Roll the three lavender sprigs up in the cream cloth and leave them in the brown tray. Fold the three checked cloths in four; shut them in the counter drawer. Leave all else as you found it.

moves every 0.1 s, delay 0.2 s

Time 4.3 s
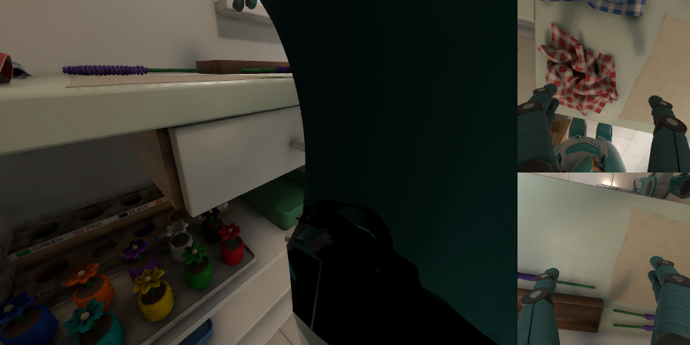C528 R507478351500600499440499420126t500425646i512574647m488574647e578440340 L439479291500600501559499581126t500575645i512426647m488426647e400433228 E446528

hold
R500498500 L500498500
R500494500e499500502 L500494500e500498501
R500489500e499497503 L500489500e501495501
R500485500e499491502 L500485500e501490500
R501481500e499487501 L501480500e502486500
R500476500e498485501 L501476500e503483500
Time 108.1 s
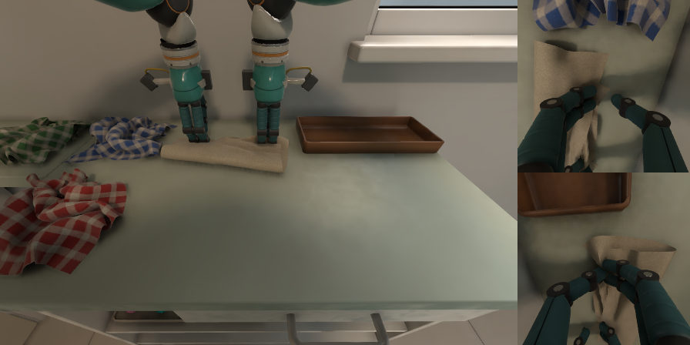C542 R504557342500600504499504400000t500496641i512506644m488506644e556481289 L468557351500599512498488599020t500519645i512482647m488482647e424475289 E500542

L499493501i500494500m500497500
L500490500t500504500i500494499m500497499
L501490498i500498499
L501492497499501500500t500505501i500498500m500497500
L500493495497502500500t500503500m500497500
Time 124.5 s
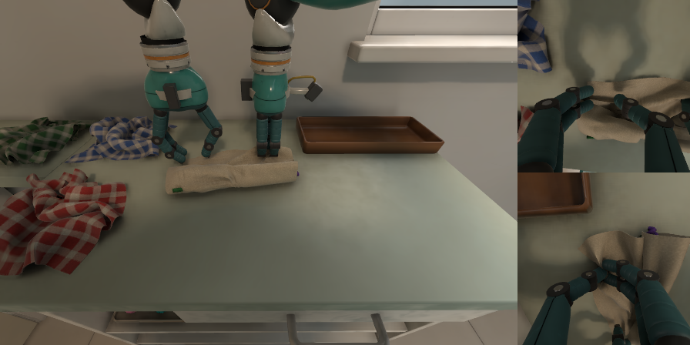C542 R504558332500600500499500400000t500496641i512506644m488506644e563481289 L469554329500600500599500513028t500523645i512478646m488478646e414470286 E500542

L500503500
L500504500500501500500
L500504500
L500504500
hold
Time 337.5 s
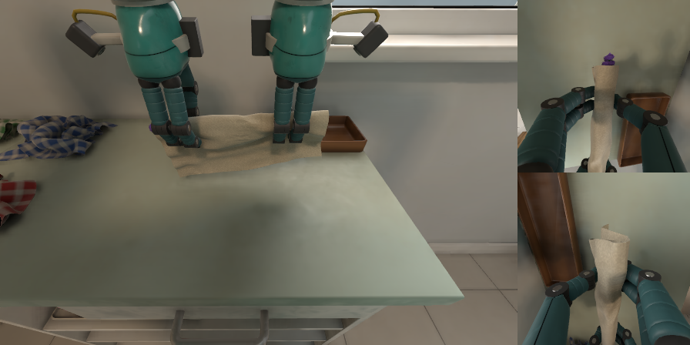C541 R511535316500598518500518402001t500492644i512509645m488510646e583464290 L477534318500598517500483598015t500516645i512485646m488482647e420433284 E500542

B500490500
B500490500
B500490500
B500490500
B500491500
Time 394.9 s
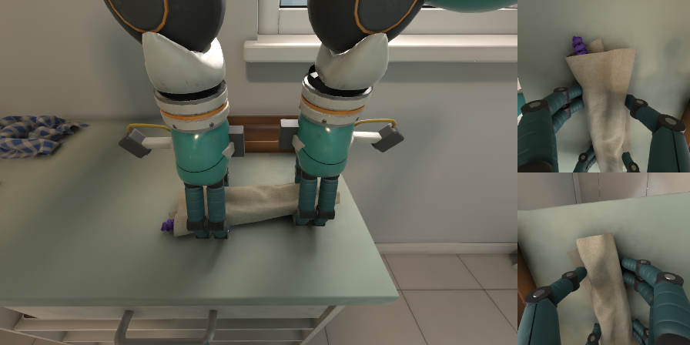C542 R516559300500599511499511401047t500469645i512532646m488532646e587476284 L485558298500600509501491600055t500535645i512463646m488463647e438442287 E500542

R500500497501500500500t500497501i500500501m500501501 L500500497501500500500t500495500
R500500497t500498502i500501501m500501501 L500500497501500500500t500496500i500505500m500504500
R500500497t500495501 L500500497501500500500
R500500498501500500500t500499500 L500500498501500500500t500498500i500503500m500503500
R500500498t500504499i500497499m500496499 L500500498
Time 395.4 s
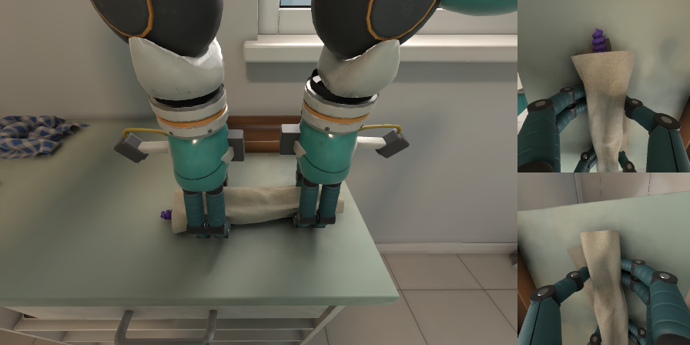C542 R516559298500599513499513401038t500473645i512527646m488528646e587477284 L485558296500599512501488599038t500527644i512472646m488472646e439441287 E500542

R500500498t500508499i500494499m500494499 Lt500498500i500502500m500502500
Rt500509498i500493498m500493498 L500500499t500495500i500505500m500504500
R500500499t500508498i500494499m500494499 Lm500504500
Rt500505499i500495500
Rt500501500i500498500 Lm500502500
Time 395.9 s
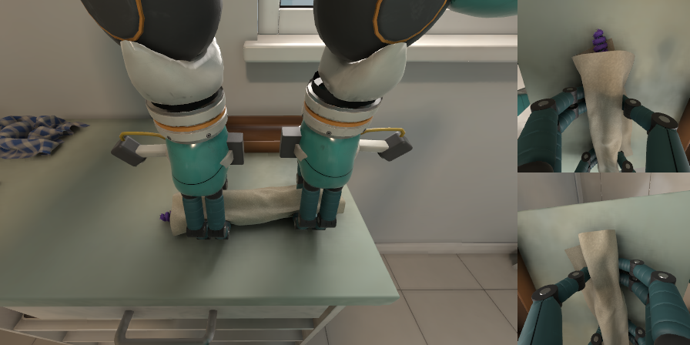C542 R516559297500599514499514401029t500478644i512524646m488524646e587477283 L485558295500599513501487599032t500524644i512475646m488476646e439441287 E500542

Ri500499501m500499501
Rt500499501 Lt500500501
Rt500498501i500501501m500500501 Lt500501501i500500501m500500501
hold
Rt500499501
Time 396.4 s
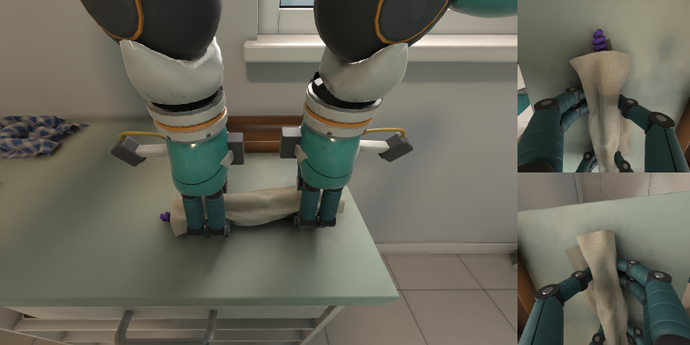C542 R516559296500599514499514401022t500481644i512520646m488520646e587477283 L485558295500599513501487599026t500522644i512478646m488479646e439441287 E500542

hold
Rt500501500i500499500 Li500501500
R500499501496500500500t500504499i500497499m500497499 L500500501497500500500
R500499501492500500500i500496499 L500500501492500500500
R500500502488500500500t500504499m500496499 L500499502488500500500
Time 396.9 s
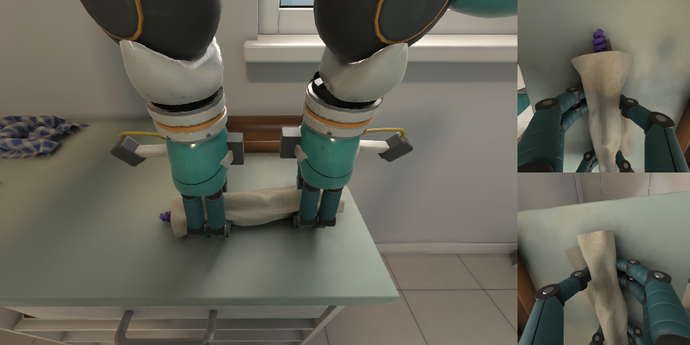C542 R516559296500599514499514401024t500480645i512520646m488520646e587477283 L485558295500599513501487599027t500523645i512478647m488479647e439441287 E500542

R500500502485500500500 L500499503486500500500
R500500501484500500500 L500500504485500500500
R500499501483500500500i500499500 L501500503484500500500
R500499502484500500500 L501499503484500500500
R500500502484500500500t500503500i500499500 L500499503484500500500
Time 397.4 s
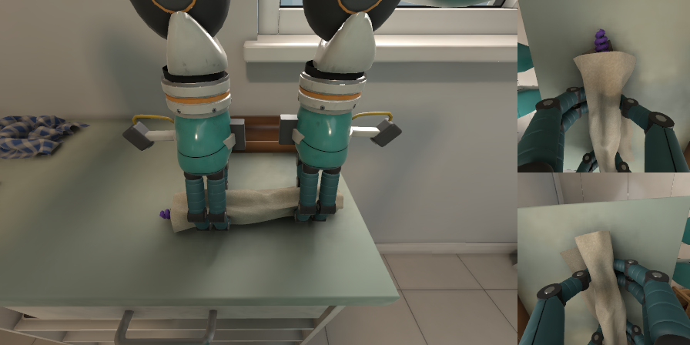C542 R516559297500600491499491400019t500482644i512517645m488519646e585477284 L485557296500600491501509600027t500523645i512478647m488479647e434447288 E500542

R500500501484500500500 L500499503484500500500
R500499501483500500500i500499500 L501499504483501500500
R501499502482500500500i500498500m500496500 L501498504483501500500
R501499502482500500500t500504499 L500499504483500500500
R500499502483500500500m500495499 L500499504483500501500
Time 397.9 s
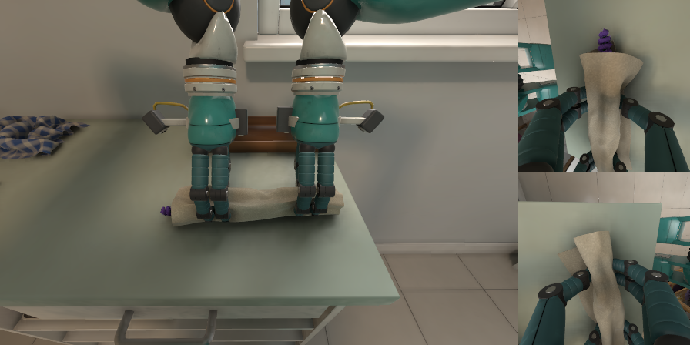C542 R516558297500592461499461408018t500483645i512517646m488519646e579482285 L485556297499592461501539592027t500523645i512479647m488479647e432460290 E500542

R500499502484500500500i500497500e475509502 L500499504483500501500
R500499502484500500500t500504499 L501498504484500500500
R500498502485500500500i500497499m500495499 L501498504485500500500
R500499501487500500500i500497499 L500499503487500501500
R500499501488500500500t500504499 L500499503489500501500
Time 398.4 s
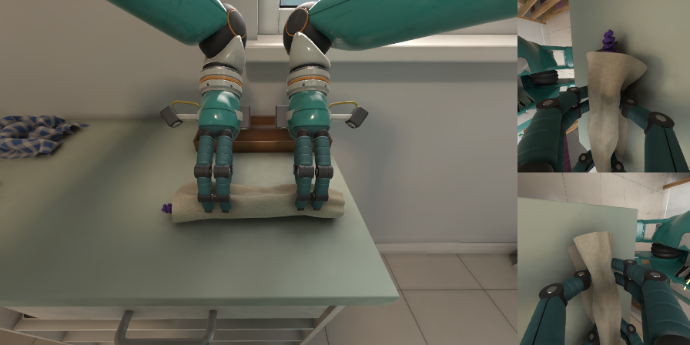C542 R516556297499575434499434425016t500484645i512516646m488517646e566488286 L485555298499575434501566575027t500523645i512479647m488479647e441475289 E500542

R500500501490500500500i500497499 L500499503491500500500
R500500500493500500500t500505498m500496499 L500499502493500500500
R500500500496500500500i500496499 L500499501496500500500
hold
R500500500
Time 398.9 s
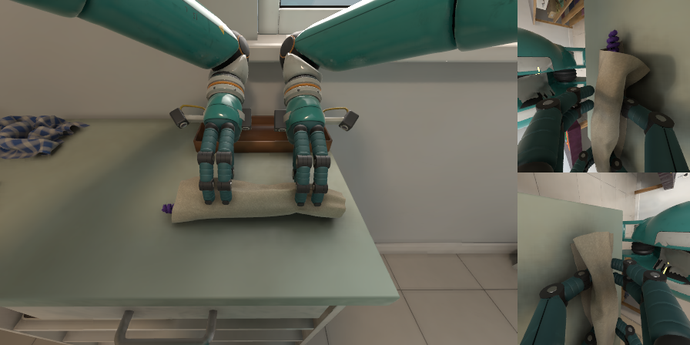C542 R516556298499560420499420440015t500484645i512516646m488516646e551493284 L485554299499560420501580560027t500523645i512479647m488479647e456489285 E500542

L500501500500500501500
hold
hold
hold
R500500500503500500500 L499500501502500500500
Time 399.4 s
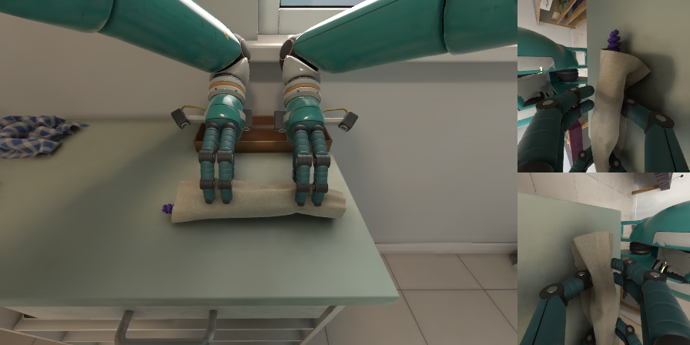C542 R516556298499558419499419442015t500484645i512516647m488516646e550493284 L486554299499559419501581559027t500523645i512479647m488479647e459491283 E500542

R500500500506500500500 L500500502504500500500i500499500m500499500
R501499500508500500500 L500499503507500500500t500502500i500498500m500498500
R500500500509500500500 L500499502509500500500t500503500i500496500m500496500
R500500500511501500500e526487503 L499498502510500499500i500497500
R500500500513501500500 L500499502510500499500t500503500i500497500m500497500
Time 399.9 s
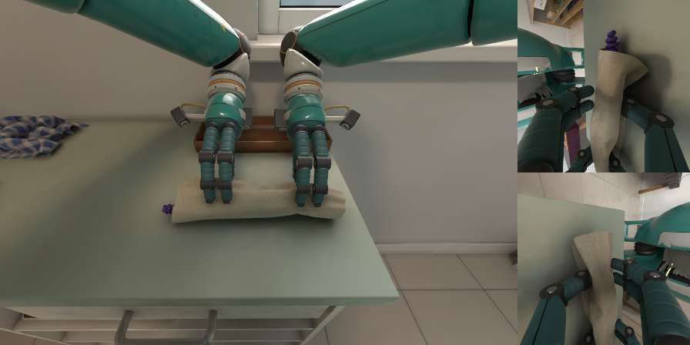C542 R516556298499565424500424435015t500484645i512516646m488517647e557491285 L486554300498563423501577563028t500523645i512478647m488478647e453486286 E500542

R500499499513500500500 L500498502511500500500
R500500498512500500500 L500498501512500500500t500502500i500498500m500498500
R500500499512500500500 L499498499512499499500m500499500e482474504
R500500500512500500500 L499498498512499500500t500501500m500499500
R500501499512500500500t500499500i500497500m500499500 L500497498512500500500i500499500m500499500
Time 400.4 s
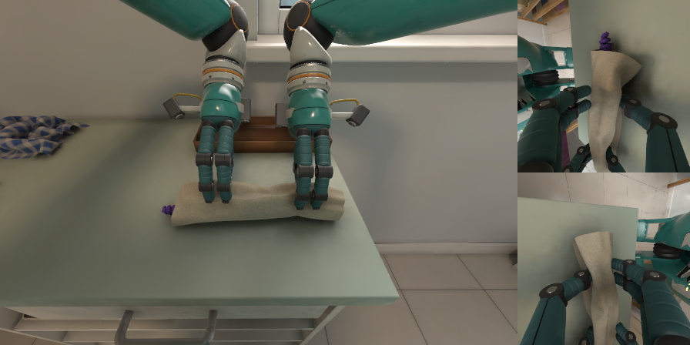C542 R516556297499580440499440420015t500484645i512516646m488517647e570485286 L486554301499578437501563578036t500527645i512474647m488474647e442473290 E500542

R500501499513500500500i500495500 L500497497513500500500t500501500i500499500
R500501499513500500500 L499497496514500500500m500499500
R500501499513500500500t500499500i500495500 L499497496514500500500t500502500i500499500m500498500
R500502498513500500500i500494500 L500497496513500500500t500501500i500499500
R500501498514500500500i500493499e510489499 L500497495513500499500t500501500i500498500
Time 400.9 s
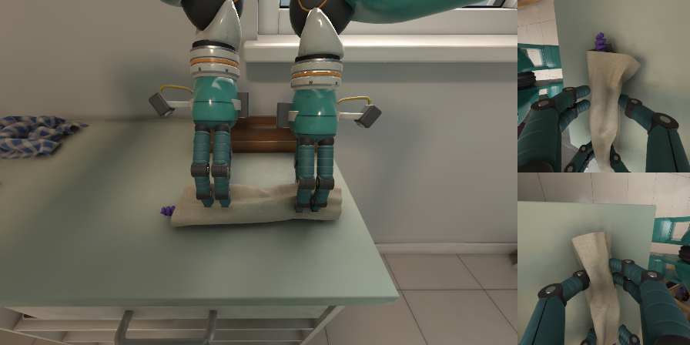C542 R516557297499592461499461408017t500481645i512514647m488517647e579480285 L485553301499591458501542591038t500528645i512473647m488473647e434459290 E500542

R500501498513501500500t500501500i500492499 L500498495512500499500t500501500
R500501498512500500500t500501500i500491499 L499499495511500500500
R500501498512500499500t500503499i500495498 L499500494511500500500
R500501498513500499500t500507498i500493497m500496499 L500500493510500500500
R500501498513500500500t500509497i500492495m500494498 L500500492509500500500
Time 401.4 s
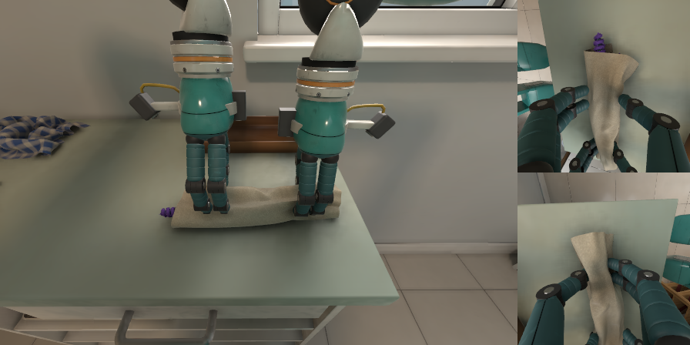C542 R516558297500599484499484401019t500478646i512511649m488517647e584476285 L485552299500598481501519598042t500530645i512471647m488471647e432447288 E500542

R500500499513500500500i500491496 L500501491509500500500
R500500499512500500500 L500502490509500500500
R500501498511500500500 L499502489508500500500
R500501498508500500500t500507498i500493497m500496499 L499502489505500500500e515488497
R500500499505500500500t500506498 L500502490503500500500
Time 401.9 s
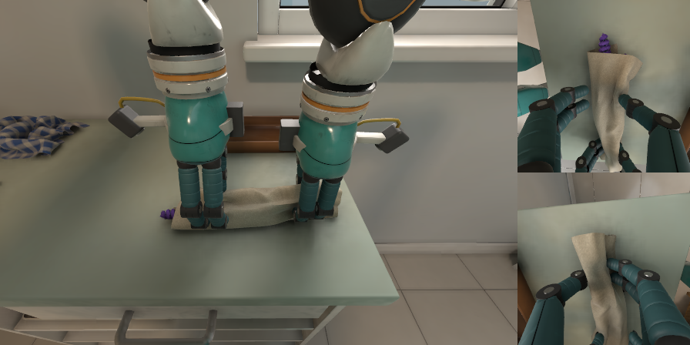C542 R516558297500600509499509400018t500478646i512511648m488516647e586474284 L485552294500600499501501600042t500530645i512471647m488471647e436438286 E500542

Ri500494498m500496499 L500502491
L500502490
Ri500494498 L500503490
L499503491
L500502492
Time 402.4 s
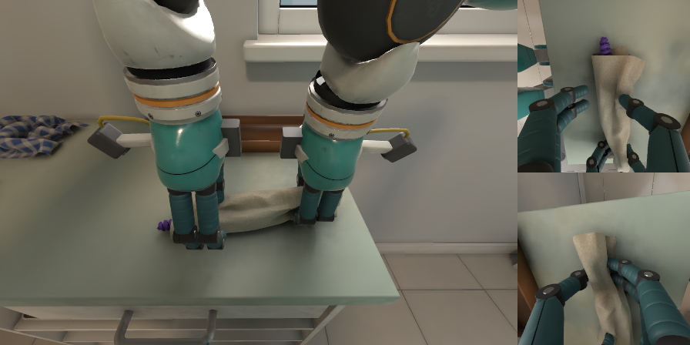C542 R516558296500599517499517401019t500478646i512511648m488517647e587474284 L485553289500600505501495600042t500530645i512471647m488471647e442434285 E500542

L500501494
L500500497
L500500499t500499501
hold
hold
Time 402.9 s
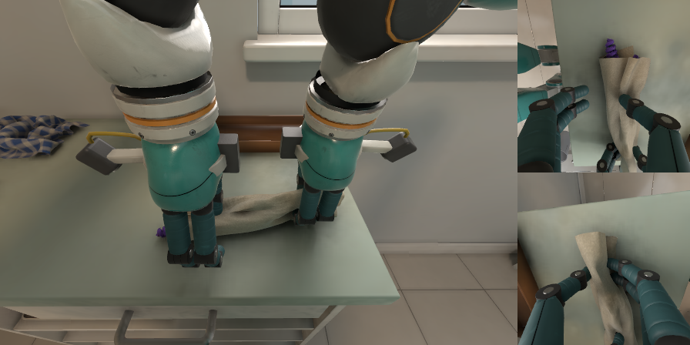C542 R516558296500599517499517401019t500478646i512511648m488517647e587474284 L485554285500600505501495600042t500531645i512471647m488471647e443434285 E500542

Lt500499500
hold
Lm500499500
R500500501t500506499i500496498m500496499 L499497501499500500500t500500499
R500500502498500500500t500504499i500502499m500498499 L499494503497500500500i500499500
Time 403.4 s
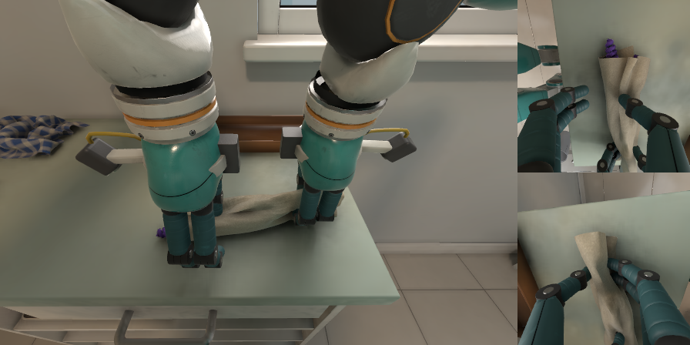C542 R516558296500599517499517401019t500478646i512511648m488518647e586474284 L485554285500600505501495600042t500530646i512471647m488471647e443434285 E500542

R500500502496500500500t500501499i500508498m500502499 L498492505497500500500t500501499
R500501502496500500500t500503499i500507499m500501499 L497492505497500500500t500502500i500498500m500498500
R500501502496500500500t500498499i500510499m500505499 L497495506t500504500i500497500m500496500
R499500501496500500500t500498500i500505500m500503500 L498499507500500500500t500503500m500497500
R500500500497500500500t500494500i500506500m500506500 L498501507502500500500t500506500i500495500m500495500
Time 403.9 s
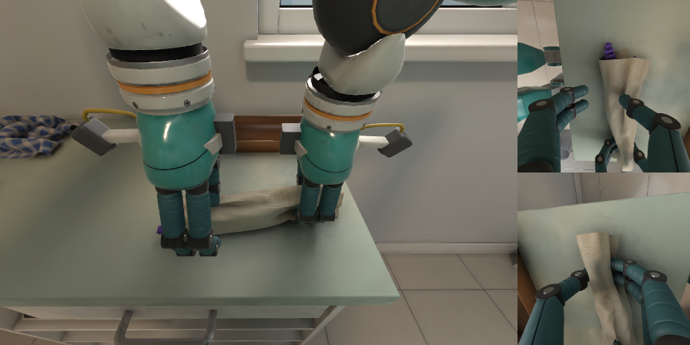C542 R516558297500599512499512401021t500480645i512517646m488519647e586474284 L484550287500600501501499600044t500531645i512470647m488470647e439433285 E500542

R500500500497500500500t500497500m500503500 L497501508504500500500t500502500i500497500m500498500
R500500500t500495500i500506500m500505500 L497502508504500500500t500506500i500493500m500494500
R499500499498500500500i500503500m500503500 L497502507504500500500t500502500i500497500m500497500
R499500498498500500500t500495500i500505500m500505500 L498503506503500500500t500507500i500493500m500492500
Rt500496500i500504500m500504500 L499503504502500500500
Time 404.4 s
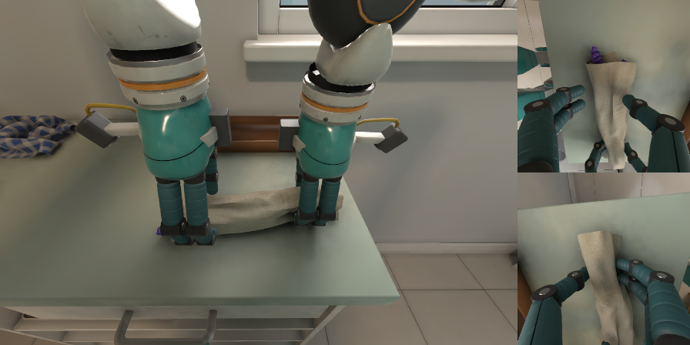C542 R516558297500600507499507400034t500474645i512525646m488525646e586474284 L483551291500600505501495600056t500537645i512464647m488464647e438433285 E500542

R499500499 L500505502t500505500
R499501499501500500500t500498500m500502500 L500507501m500498500
R499501499502500500500i500501500 L500509500
R499501499503500500500 L500511500
L500510500e497512503
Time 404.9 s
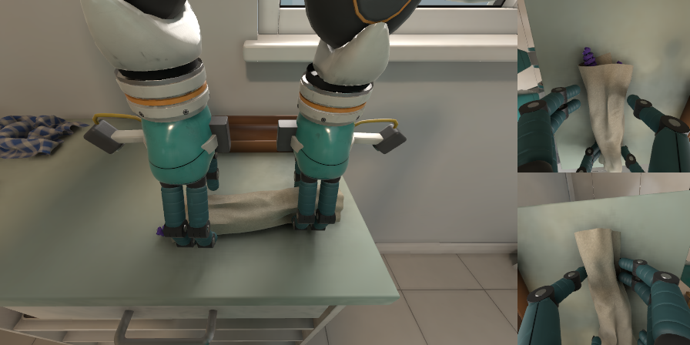C542 R515558296500600506499506400043t500469645i512529647m488529647e586474285 L482554293500600508501492600067t500543645i512459647m488458647e439434285 E500542

R499501500502500500500 L500507500t500498500i500501500m500502500e494511503
R499500500502500500500t500501500 L500504500499500500500t500496500i500503500m500503500e495507502
R500501499i500499500m500499500 L500502500t500498500i500502500m500502500
R501499501501500500500t500503500i500498500m500498500 L500499502501500500500t500498500m500502500
R500500501501500500500t500501500 L500500502t500494500i500504500m500505500
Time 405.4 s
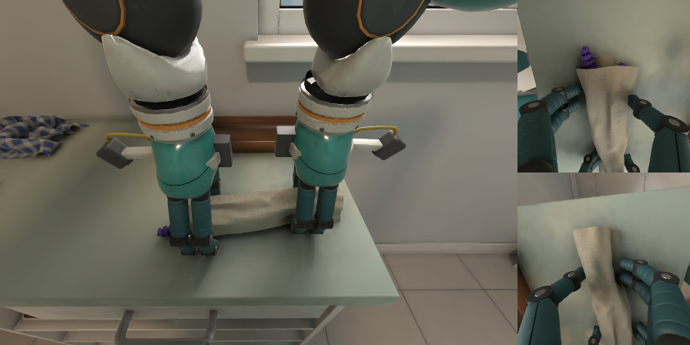C542 R515559296500599510499510401043t500469645i512530647m488530647e585475284 L482558293500600507501493600064t500541645i512460647m488460647e438439287 E500542

R500501501501500500500t500502500i500498500m500498500 L500501502t500499500i500501500m500501500
R500500501501500500500 L500500503t500496500i500503500m500503500
R500500501t500502500i500498500m500498500 L500500503501500500500t500493499i500507499m500506499
R500500502501500500500 L500500504t500490499i500508499m500508499
Rt500502500i500498500m500498500 L500500504501500500500t500491499i500508499m500508499
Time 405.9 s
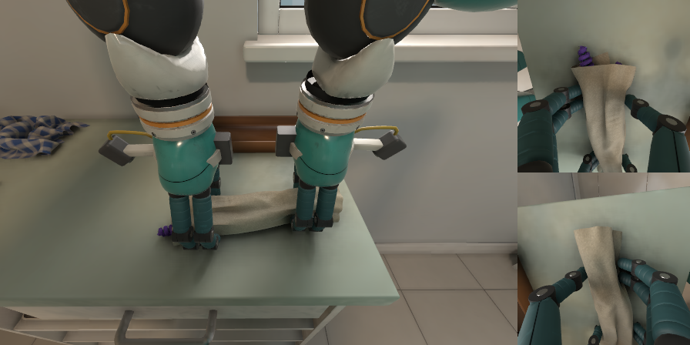C542 R515559297500599512499512401039t500472645i512527646m488528647e585475284 L482558294500600508501492600058t500537645i512462647m488463647e438439287 E500542

R500500501t500506499i500496499m500495499 L500500504501500500500t500492499i500508499m500507499
R500500501t500509498i500493499m500493499 L500500503501500500500t500493499i500508499m500507499
R500500502501500500500m500493499 L500500503501500500500t500494499i500507499m500506499
Rt500506499i500494499m500494499 L500500503501500500500t500494499i500506500m500505500
L500500502501500500500t500495499i500505500m500505500
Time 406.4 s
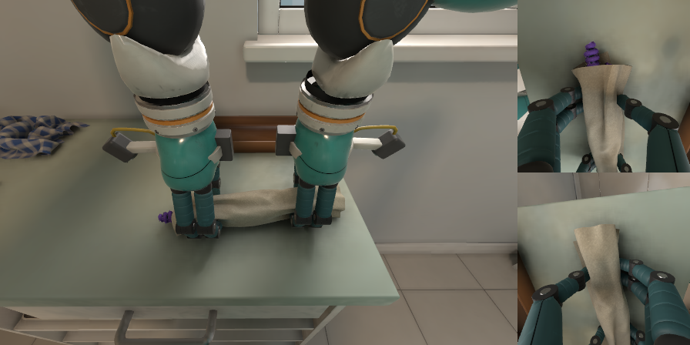C542 R515559297500599513499513401027t500479644i512522646m488522646e585475284 L482558296500599510501490599035t500526644i512473646m488474645e438439287 E500542

Rt500501500i500499500m500499500 L500500501t500495500i500505500m500504500
R500500501t500497501i500502501m500502501 L500500501t500497500
Rt500494502i500505501m500504501 Lt500499501i500502500m500501501
Rm500504501
Rt500496501i500503501 Lt500501501
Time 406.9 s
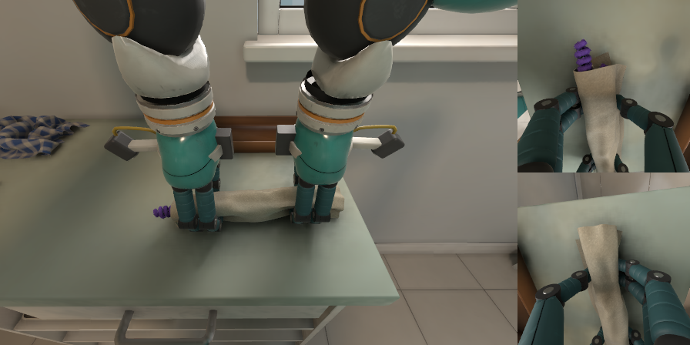C542 R515559298500599513499513401022t500481644i512519646m488520646e585475284 L482558297500599511501489599024t500520644i512479645m488479645e438440287 E500542

Li500500501
hold
Lt500501500
hold
hold
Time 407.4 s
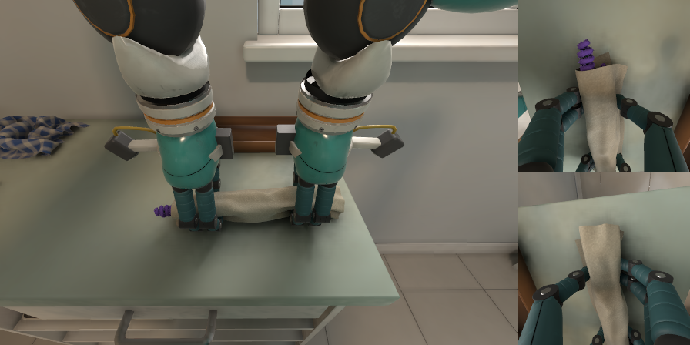C542 R515559298500599513499513401030t500476645i512523647m488523647e585475284 L482558297500599511501489599025t500521645i512479646m488479646e438440287 E500542

hold
hold
hold
Rt500505500i500495500m500495500 Lt500498500i500502500m500501500
Lt500495499i500504499m500503499
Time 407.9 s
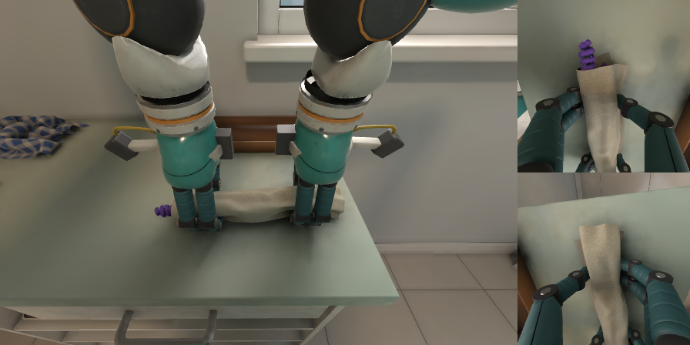C542 R515559298500599513499513401030t500476645i512523647m488523647e585475284 L482558297500599511501489599026t500522645i512479647m488479646e438440287 E500542

Ri500495500m500495500
Rt500505500i500494500m500495500 Lm500503499
Rt500505500i500495500m500495500 Lt500497499i500503499m500503500
Rt500505500i500494500m500494500
Rt500506500i500494500m500493500
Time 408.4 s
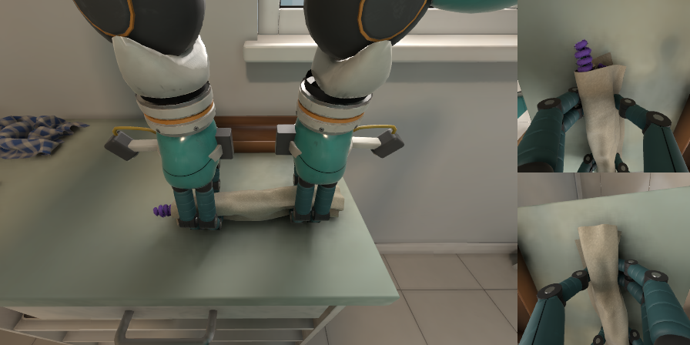C542 R515559298500599513499513401020t500481646i512517647m488518647e585475284 L482558297500599511501489599019t500518644i512481646m488482645e438440287 E500542

Rt500501499i500493499m500492499 Lt500498500i500502500
Ri500492499m500497499
Ri500491498 Lt500498500i500502500m500501500
Ri500492499 Lt500497500i500503500
Ri500496499m500496499 Lm500502500
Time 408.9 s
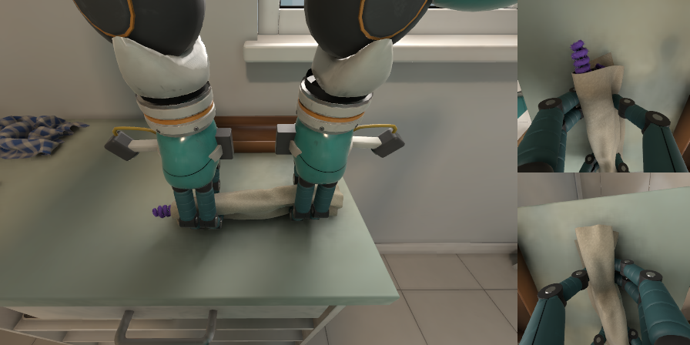C542 R515559298500599513499513401019t500479647i512513648m488516648e585475284 L482558297500599511501489599017t500517644i512483646m488484645e438440287 E500542

Rt500508497i500494497m500494498
Rt500502499i500496498m500497499 Lt500497499i500503499m500502500
Rm500493499 Lm500502500
R500500500t500504499m500497499 Lt500496499
Rt500508498i500493498m500495498
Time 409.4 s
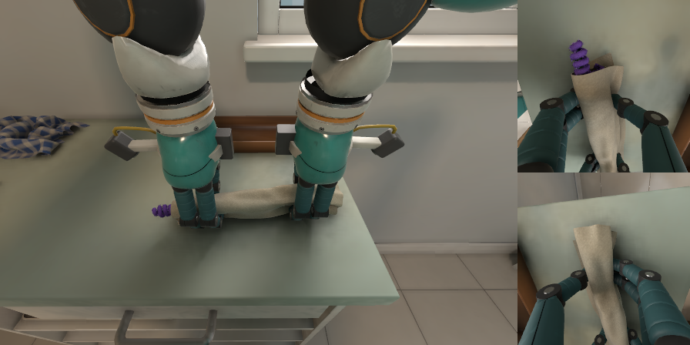C542 R515559298500599513499513401018t500478646i512512648m488515647e585475284 L482558297500599511501489599014t500516645i512484646m488485646e438440287 E500542

Rt500509497i500493497 Li500503499
Li500504499
Rm500494498 Lm500502499
hold
hold
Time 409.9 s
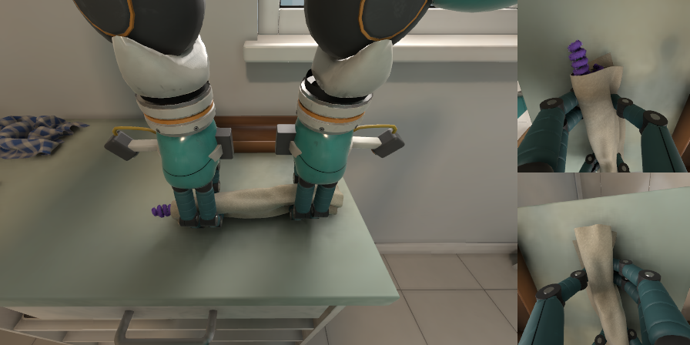C542 R515559298500599513499513401018t500478646i512512648m488515647e585475284 L482558297500599511501489599013t500515644i512484646m488486646e438440287 E500542

Lm500501500
hold
hold
hold
hold
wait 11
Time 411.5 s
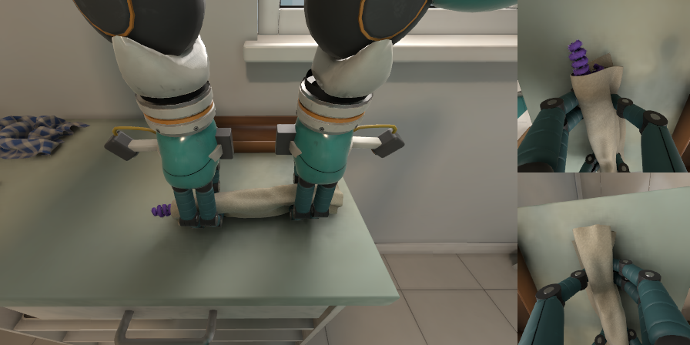C542 R515559298500599513499513401017t500479646i512511647m488514647e585475284 L482558297500599511501489599012t500515645i512484646m488487645e438440287 E500542

hold
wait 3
R500500503 L500500503
R500500506 L500500507
R500500509499500500500 L500500510
R500500511 L500500512
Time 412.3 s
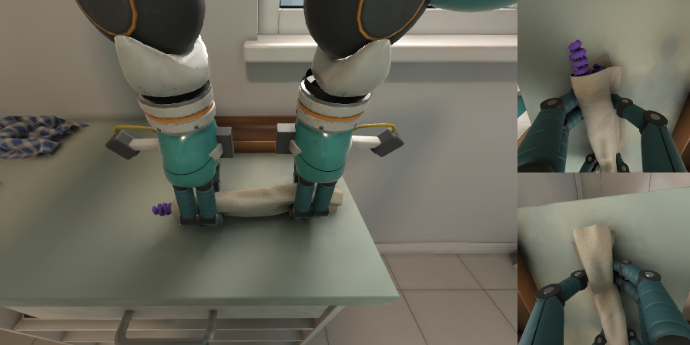C542 R515559299500599513499513401017t500479646i512511647m488514647e585475284 L482558298500599511501489599012t500515645i512484646m488487645e438440287 E500542

R500500512e497496501 L500500514t500497499
R500500512 L500500515
R500500512499500500500m500495498 L500500514
R501500512 L501501514
R501500512499500500500 L501500514
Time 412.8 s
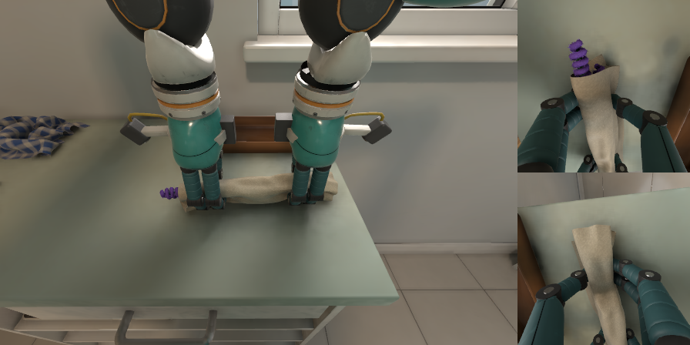C542 R515559305500599512499512401017t500478646i512511647m488514647e584474285 L482558305500599511501489599011t500514644i512485646m488487645e437441287 E500542

R500500511 L500499513499500500500
R499500510 L500500512m500501500
R500499508 L500500510
R500499506 L500499507
R500500504 L500499504501500500500
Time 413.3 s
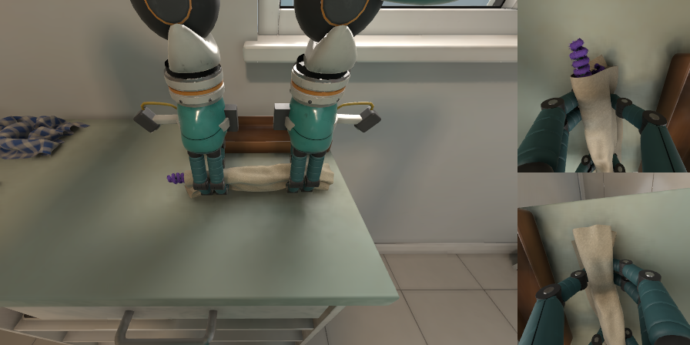C542 R515559311500599511499511401017t500478646i512512647m488514647e583474285 L483558312500600510501490600010t500513644i512485646m488487645e435445288 E500542

R500500501502500500500 L500500501503500500500i500503500
R501499499505500500500 L500499499506500500500e503495499
R501497498509500500500 L500497499510500500500m500502500e500495499
R500497498513500500500 L500497498512500500500t500497499e497498500
R499497497516500499500 L499498497514500500500i500503499e496502501
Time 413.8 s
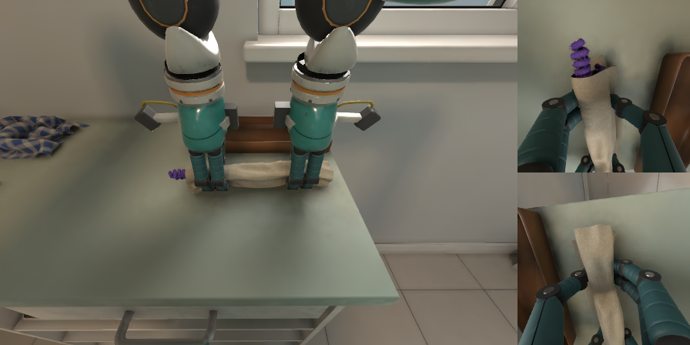C542 R515558312500599516498516401017t500478646i512512647m488514647e583473285 L483557313500599517501483599010t500513644i512486646m488487646e436444288 E500542

R500497497516500499500 L500498497516500500500
R500497497515500500500 L501498497516501500500
R500499496514500500500 L501498497514501500500i500503499
R499501495512500500500 L500500496513500500500
R499501494511500500500 L500501495511500500500
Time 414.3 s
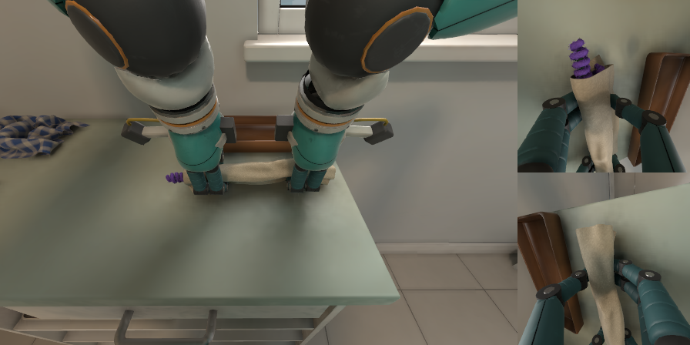C542 R515556311501590543499543410016t500479646i512511647m488513646e584474285 L483556313500591542502458591008t500513644i512486646m488488646e435445288 E500542

R500502493510500500500 L500502493510500500500
R500502492510500500500 L500501492510500500500
R500502491509500499500 L500502492509500500500e508512502
R500502491508500499500 L500502492508500500500e509511501
R500502492506500500500 L500502493507500500500e507510501
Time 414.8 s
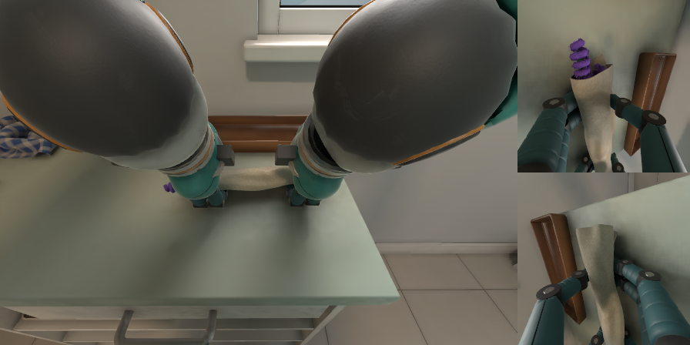C542 R515557308501580560499560420016t500479646i512511647m488513646e583479285 L483556310501580560501440580008t500512644i512487646m488488646e436451289 E500542

R500501494505500500500 L500501494505500500500
L500501497
R499500499
hold
hold
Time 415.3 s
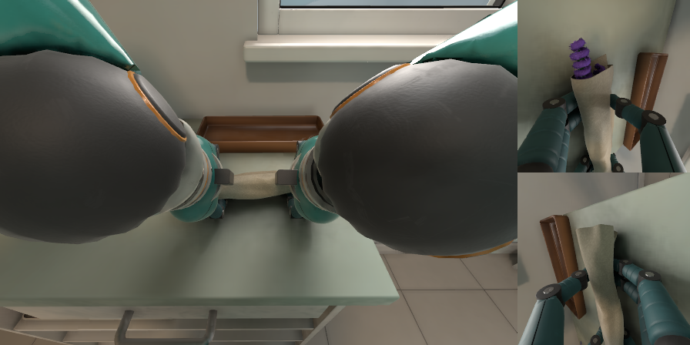C542 R515557305501574567499567426016t500479646i512511647m488513646e580483284 L482556307501574567501433574008t500512644i512487646m488488646e439456290 E500542

hold
R500500500497500500500t500507498 L500500499497500500500
R500500499493500500500t500505498i500497498m500499499 L500499498493500500500t500500501i500501500m500499500
R500499498490500500500t500502499i500504499m500504500 L500498498490500500500t500505501i500497500m500496500
R500499497488500500500t500500499i500508500m500506501 L500499497488500500500t500507502i500495501m500494501
R500498496487500501500t500496500i500511499m500509500 L500499496487500500500t500510501i500491501m500491501e495483497
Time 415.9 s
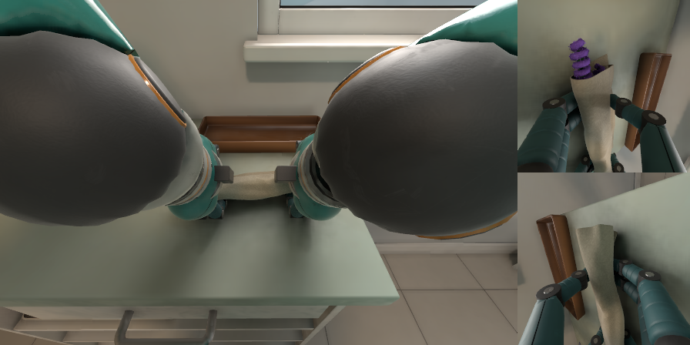C542 R515557305501577563499563423016t500479646i512511647m488513646e581482285 L482556306501578563501437578008t500513644i512487646m488488646e438454290 E500542

R501498496486500501500t500497501i500508500m500506500 L500498496487500500500t500505501i500495501m500495501
R500498496488500500500t500494501i500508500m500507500 L500498495488500500500t500507500i500493500m500493500
R500499495490500500500 L500499495489500500500t500503500i500497500m500497500
R499499494492500500500t500495500i500505500m500505500 L500499495492500500500t500506500i500494500m500494500
R500499493494500500500m500504500 L500499493494500500500t500503500i500497500m500497500
